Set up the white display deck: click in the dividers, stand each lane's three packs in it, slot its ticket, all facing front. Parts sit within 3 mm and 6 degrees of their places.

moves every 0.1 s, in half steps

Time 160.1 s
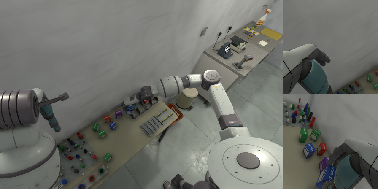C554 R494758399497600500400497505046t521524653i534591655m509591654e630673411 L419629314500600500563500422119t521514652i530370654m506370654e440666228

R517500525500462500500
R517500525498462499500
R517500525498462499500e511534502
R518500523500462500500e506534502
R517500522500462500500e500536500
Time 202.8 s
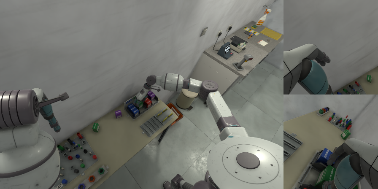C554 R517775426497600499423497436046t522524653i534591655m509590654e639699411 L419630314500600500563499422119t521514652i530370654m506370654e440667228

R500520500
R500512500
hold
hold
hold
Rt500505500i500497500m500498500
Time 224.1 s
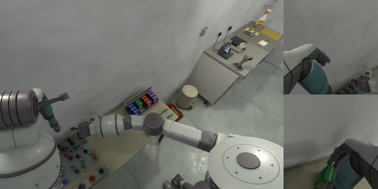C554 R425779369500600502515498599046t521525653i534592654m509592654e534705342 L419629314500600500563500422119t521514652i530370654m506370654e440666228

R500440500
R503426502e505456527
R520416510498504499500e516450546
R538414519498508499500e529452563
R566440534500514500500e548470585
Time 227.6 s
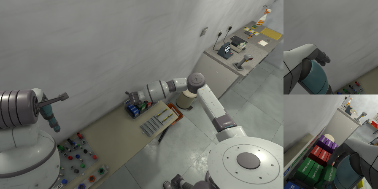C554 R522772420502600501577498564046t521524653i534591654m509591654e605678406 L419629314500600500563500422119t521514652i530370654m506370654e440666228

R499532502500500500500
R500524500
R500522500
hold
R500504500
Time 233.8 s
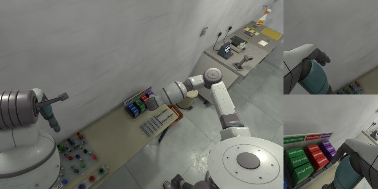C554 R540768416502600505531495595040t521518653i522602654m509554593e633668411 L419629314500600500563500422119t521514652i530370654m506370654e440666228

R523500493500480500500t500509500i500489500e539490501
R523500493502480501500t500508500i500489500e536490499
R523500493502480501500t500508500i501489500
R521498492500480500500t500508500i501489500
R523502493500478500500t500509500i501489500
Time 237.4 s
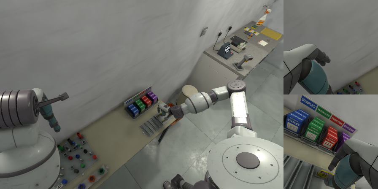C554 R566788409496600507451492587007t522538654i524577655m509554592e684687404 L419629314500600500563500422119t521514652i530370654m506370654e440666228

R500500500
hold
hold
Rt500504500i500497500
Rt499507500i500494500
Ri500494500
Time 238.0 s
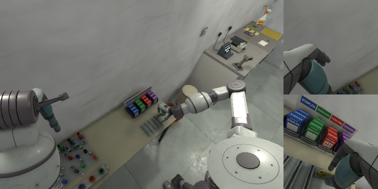C554 R566789409496600507451492587004t522540654i524576655m509554592e684687404 L419629314500600500563500422119t521514652i530370654m506370654e440666228

Rt500506500i501493500
Rt500506500i501493500
Rt500506500i501493500
R500496500t500503499
R500484500500498500500t501506497i501493497m500500498e506486499
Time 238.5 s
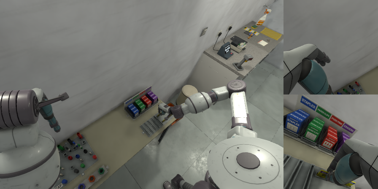C554 R566788409496600507451492587000t521547654i525568656m509554592e684687404 L419629314500600500563500422119t521514652i530370654m506370654e440666228

R498472503502498504500t501510496i501490496m500499496
R497470519509500508500t501511496
R499480535513500513500m500500496
R498492551522500518500t502510497m500500496
R498500563527500522500i502491497m500500496e521522490
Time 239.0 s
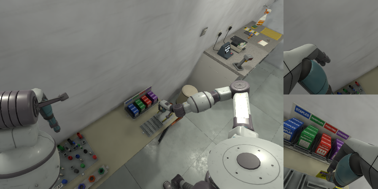C554 R565782416487598516452480585000t520549653i525567655m509554587e689687402 L419629314500600500563500422119t521514652i530370654m506370654e440666228

R497508569529502525500t503509497m500500496e517526492
R496508571531502526500e511530493
R494510565531502522500m500500496
R492510554528502515500
R492508535523504505500
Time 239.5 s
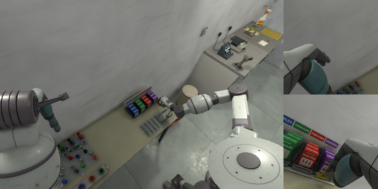C554 R563784433471588538459453578000t520549653i525567655m509554582e690694401 L419629314500600500563500422119t521514652i530370654m506370654e440666228

R491506518515506498500t503509498m500501498
R493502507509506496500
hold
Rm500501499
hold
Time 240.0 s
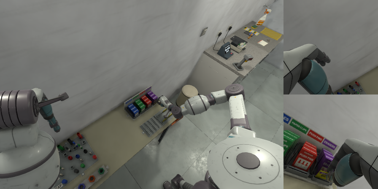C554 R562784437473584548461445574000t521549653i525567655m509555579e686696402 L419629314500600500563500422119t521514652i530370654m506370654e440666228

hold
hold
R498500499
Rt504509497
hold
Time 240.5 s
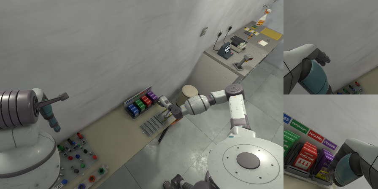C554 R562784437473584548461445574000t521549653i526567655m509555579e686696402 L419629314500600500563500422119t521514652i530370654m506370654e440666228

hold
R501504498500510504500
R502506497500518507500e473510509
R500508496500514504500
R498508499
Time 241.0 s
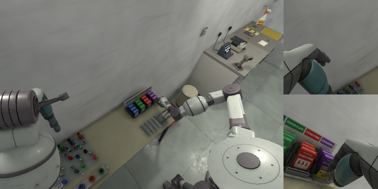C554 R562786436474583550470444577000t521549653i526567655m509555579e683697403 L419629314500600500563500422119t521514652i530370654m506370654e440666228

R498510499
R498510499
R497506498
R495506497499500502500
R497506498495498504500
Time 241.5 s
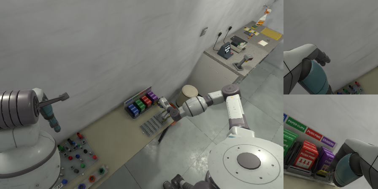C554 R561787436474583549470444578000t521549653i526567655m509555579e681698404 L419629314500600500563500422119t521514652i530370654m506370654e440666228

R501504503493494507500
R505502508491492511500
R508504510490492512500
R507504511t504510497i500492497
R504504509499498502500
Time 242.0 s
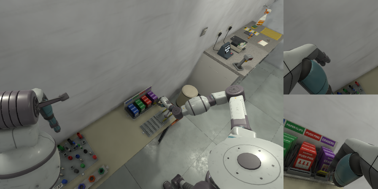C554 R562787437465584542470447579000t521548653i525566655m509555579e687698401 L420629313500600500563500422119t521514652i530370654m506370654e440666228

R498502506501500498500
hold
Rt504508498i501495499
Rt503507498i500496499m500500502
R501502503m500500503
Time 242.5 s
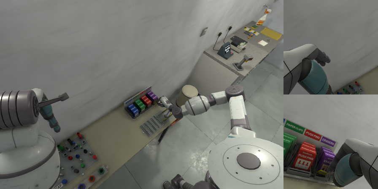C554 R562787437466584543470447579000t522548653i525566655m509555579e687698401 L419629314500600500563500422119t521514652i530370654m506370654e440666228

R501494503501502498500m500499504
R501486503
R501488503
hold
Rt503509497i501494498
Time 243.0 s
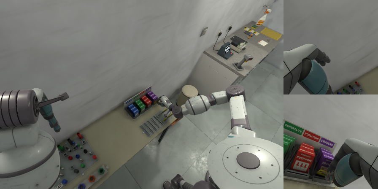C554 R562785438467584543470447579000t522548653i525567655m509554583e688697401 L419629314500600500563500422119t521514652i530370654m506370654e440666228

R500500500502502501500t503510497i501493498m500501499
Ri501492497m500501498
R498500499500500500500
Rt503510497m500500497
R498498499499500494500
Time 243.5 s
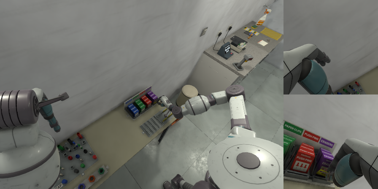C554 R562785437467584544470447579000t522549653i525567655m509555580e688697401 L419629314500600500563500422119t521514652i530370654m506370654e440666228

R498498499498498489500
R497496498495498485500e489480507
R498498496495498485500
R497496498496498483500
R498498499496500483500
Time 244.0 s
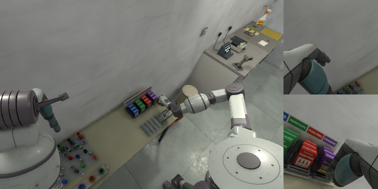C554 R562785437478589541462454580000t522549653i525567655m509555579e685694403 L419629314500600500563500422119t521514652i530370654m506370654e440666228

R498496499495500485500t503507498i501494498
R498498499497498486500t503506499i501495499m500500502
hold
R500500500499500497500t502506498m500500504
hold
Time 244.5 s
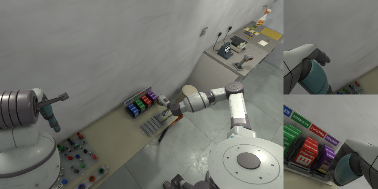C554 R562785436484591539458458581000t522549653i525567655m509555582e683692404 L419629314500600500563500422119t521514652i530370654m506370654e440666228

hold
R500500500507500507500
R503502499516498515500m500499501
R506504499519498519500e509524494
R506504499519498519500
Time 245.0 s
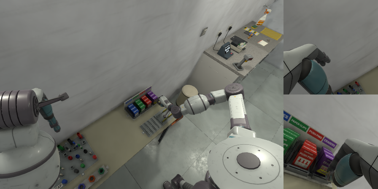C554 R562784437475584547463446576000t522549653i525567655m509554584e685695403 L419629314500600500563500422119t521514652i530370654m506370654e440666228

R504504500519498519500
R504506500520498520500
R504504500520498520500
R503504499519498519500e497524498
R502502501511498512500
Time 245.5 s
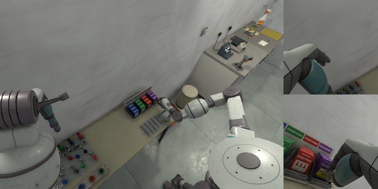C554 R563785437461570560471429565000t522549653i525567655m509554584e686702402 L419629314500600500563500422119t521514652i530370654m506370654e440666228

R500502500
hold
hold
R498500499498502492500
R497498498495502485500
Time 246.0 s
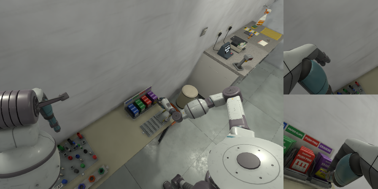C554 R562785437464572560470430565000t522549653i525567656m509554584e685702402 L419629314500600500563500422119t521514652i530370654m506370654e440666228

R495496497496502481500
R498498496494502480500
R498498496494502480500
R498496496496500481500e489482507
R497498498497500486500
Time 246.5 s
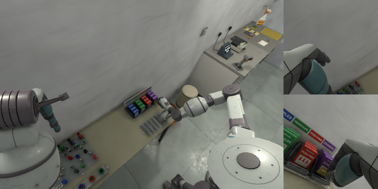C554 R562784436477579557459439568000t522549653i525567655m509554584e683698403 L419629314500600500563500422119t521514652i530370654m506370654e440666228

hold
hold
hold
hold
R502500501502498508500
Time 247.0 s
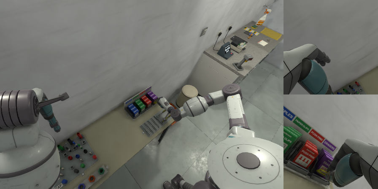C554 R562784436479580556458440569000t522549653i525567655m509554584e682697403 L419629314500600500563500422119t521514652i530370654m506370654e440666228

R503502502505496515500
R505504503507494519500
R505504503507494519500
R504504505507494519500
R502504504507494519500
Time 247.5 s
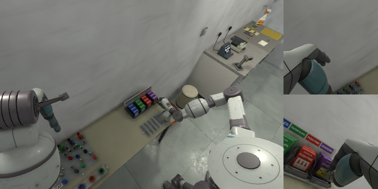C554 R563785437465572559465431564000t522549653i525567655m509554584e686701401 L419629314500600500563500422119t521514652i530370654m506370654e440666228

R501504503t501505499i501494498e498506499
R500506500502498504500
R497506501
R500510500
R499508502
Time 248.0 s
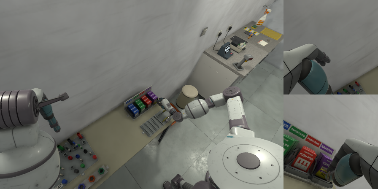C554 R562786437460569560467428561000t522549653i525567655m509554584e686702401 L419629314500600500563500422119t521514652i530370654m506370654e440666228

R500506500
R500504500
hold
hold
Rt500503499i500497499
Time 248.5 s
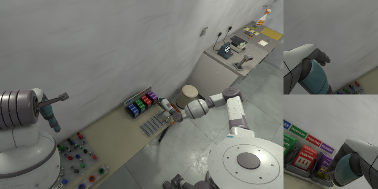C554 R562787437460569560467428561000t522549653i525567655m509554584e686703401 L419629314500600500563500422119t521514652i530370654m506370654e440666228

Rt501500500i500499500
Rt500499500i500501500
hold
Rt500499500i500501500
Rt500498500i500501500
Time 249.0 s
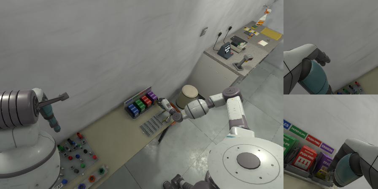C554 R562787437460569560467428561000t522548653i525569656m509554584e686703401 L419629314500600500563500422119t521514652i530370654m506370654e440666228

Rt500494500i499505500
Rt500493500m500500504
Rt500496500m500500506
Rt500499500m500500507
Rt500501500m500500505
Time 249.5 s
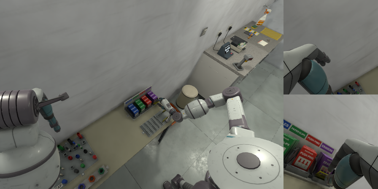C554 R562787437460569560467428561001t522542653i524573656m509554591e686703401 L419629314500600500563500422119t521514652i530370654m506370654e440666228

Ri500500499
hold
Rm500500501
hold
R500502500499500502500
R499504502498498506500
R499504502496498510500
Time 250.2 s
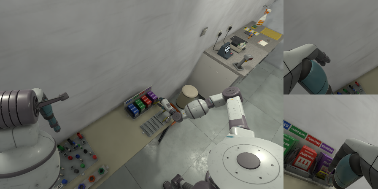C554 R562787437459569560468428561001t522543653i524573655m509554593e686703401 L419629314500600500563500422119t521514652i530370654m506370654e440666228

R499506502495498511500
R497504501497498508500
hold
R499500502
hold
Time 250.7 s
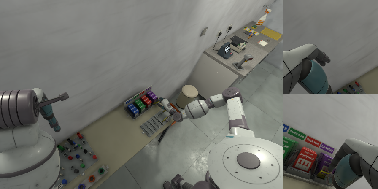C554 R562788438454567558472427562001t522543653i524573655m509554593e686704401 L419629314500600500563500422119t521514652i530370654m506370654e440666228

hold
Ri500501500
Rt500504500i500498500
Rt499505500i500497501
hold
Rt500505500i501495500
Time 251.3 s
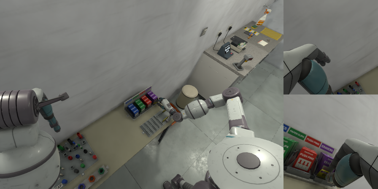C554 R562788438454567558472427562000t521547653i524571656m509554593e686704401 L419629314500600500563500422119t521514652i530370654m506370654e440666228

Rt500505500i501493500
Rt501503499i501495499m500500499
Rt501506497i501492497m500500497
Rt501509496i501490496m500499496
R500496500m500500496
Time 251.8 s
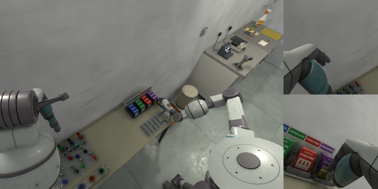C554 R562788438454567558472427562000t521548653i525568655m509554590e686704401 L419629314500600500563500422119t521514652i530370654m506370654e440666228

R501490498498500499500t501510497m500500496
R500488500494500494500m500500496
R498490499490502486500m500500496
R496492500487504483500e496474507
R496492500487504480500m500500496
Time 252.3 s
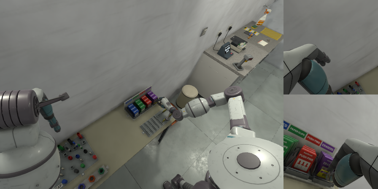C554 R562786437462575553466435568000t521549653i525568655m509554584e687700401 L419629314500600500563500422119t521514652i530370654m506370654e440666228

R494492498487504480500
R497494498487504480500m500500496
R498496499491504485500
R500496500495502492500
Rm500502498
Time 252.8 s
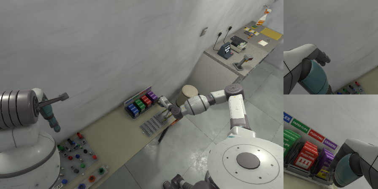C554 R561785437473584548461445574000t521549653i525568655m509554580e685696403 L419629314500600500563500422119t521514652i530370654m506370654e440666228

hold
hold
R498502499500502500500
R497504498501504498500
R497508498
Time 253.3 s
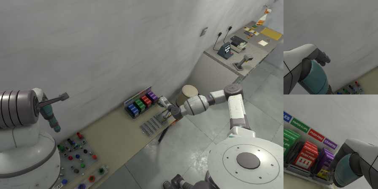C554 R561785437474584548461445574000t521549653i525568655m509556578e684696403 L419629314500600500563500422119t521514652i530370654m506370654e440666228

R498510499501502498500
R500510500
R498508499
R497506498
R495506497497500501500
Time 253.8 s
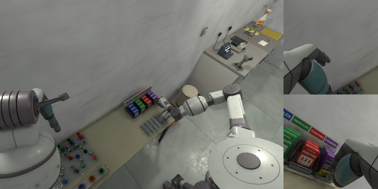C554 R561787436475583549462445574000t521549653i525568655m509556578e683697403 L419629314500600500563500422119t521514652i530370654m506370654e440666228

R495506497496498502500e499496502
R497506501494496506500e508494498
R502504504492492509500
R506506509490490512500
R505506510491492511500
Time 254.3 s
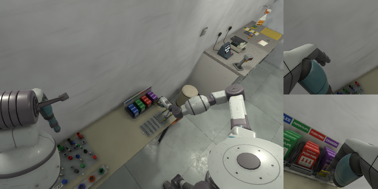C554 R561788437467584542462447576000t521549653i525568655m509556578e687697402 L419629313500600500563500422119t521514652i530370654m506370654e440666228

R504504509497498505500
R498504506500500500500
hold
hold
R498504503
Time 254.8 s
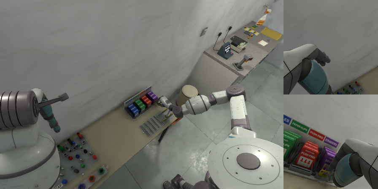C554 R561788437466584542462447576000t521549653i525568655m509556578e688696401 L419629313500600500563500422119t521514652i530370654m506370654e440666228

R499502502
hold
R499502502
hold
hold
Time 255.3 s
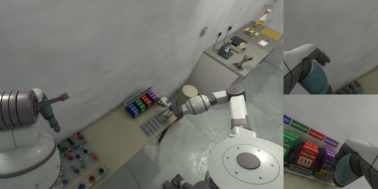C554 R561788437466584542462447576000t521549653i525568655m509556578e688696401 L419629314500600500563500422119t521514652i530370654m506370654e440666228

R500500500
hold
hold
hold
hold
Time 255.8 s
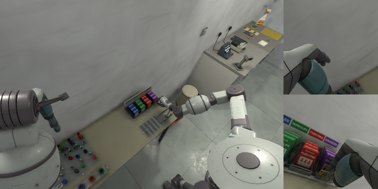C554 R561788437466584541462447576000t521549653i525568655m509556578e688696401 L419629314500600500563500422119t521514652i530370654m506370654e440666228

Rt502507498i501493498
Rt500502499i500498499
Rt500499500i500501500
hold
Rt500499500i500501500
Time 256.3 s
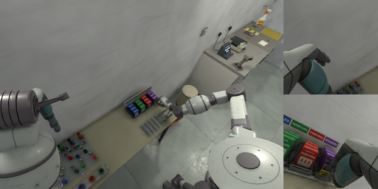C554 R561788437466584542462447576000t521547653i524570655m509556578e688696401 L419629314500600500563500422119t521514652i530370654m506370654e440666228

Rt500499500
Rt500497500i499503500
hold
Rm500500502
Ri500501500m500499506
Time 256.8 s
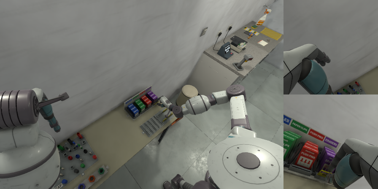C554 R561788437466584542462447576000t521544653i524573655m509556579e688696401 L419629314500600500563500422119t521514652i530370654m506370654e440666228

Rt501499500m500499505
Rm500499508
Rm500501505
Rm500502505
Rm500500506
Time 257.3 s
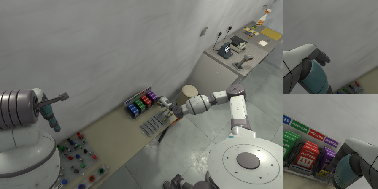C554 R561788437466584542462447576000t521544653i524573655m509556589e688696401 L419629314500600500563500422119t521514652i530370654m506370654e440666228

R499500502500502500500
R496500502500508500500
R493500503502516501500
R493496500502524501500
R494494498502532501500
